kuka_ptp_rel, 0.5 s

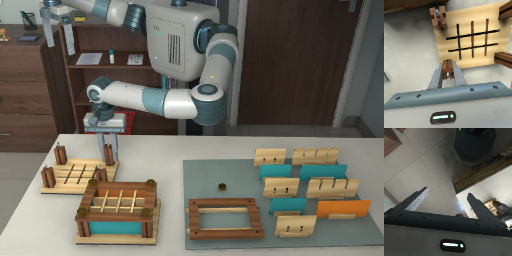R joints 119 54 -88 122 -62 102 -109, 453 -271 310, 0 0 -100, 0 100 0, 128. L joints 83 34 -87 105 -96 90 109, 585 140 44, 0 0 -100, 62 -79 0, 27. Torso joints 598. Base. Camera 1204 1005 801, -66 -53 -52, -63 77 1

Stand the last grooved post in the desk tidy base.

L: PTP_REL {A1 -0.31, A2 0.05, A3 -0.13, A4 -0.04, A5 -0.32, A6 -0.23, A7 -0.07}
L: GRIP(0.2)
